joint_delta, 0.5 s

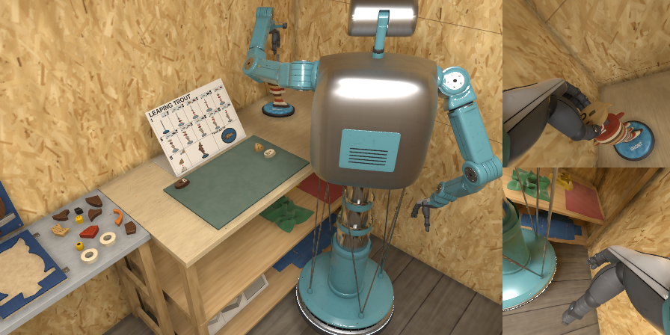R joints -31 28 -17 80 43 -19 -23, 100 -281 638, -28 3 -96, 91 34 -25, 96, tips 15 -12 123, 21 106 124, 4 106 125. L joints 66 46 -24 72 53 -86 5, 594 430 1188, 0 -7 -100, -100 -1 0, 39, tips 15 -18 124, 21 -71 125, 4 -72 125. Torso joints 419. Base. Camera -1300 96 1950, 77 20 -61, 21 -98 -5

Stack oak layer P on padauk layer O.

Rt500500500 L428504509513497557500485t502493499i500505499m500502499 B500500500
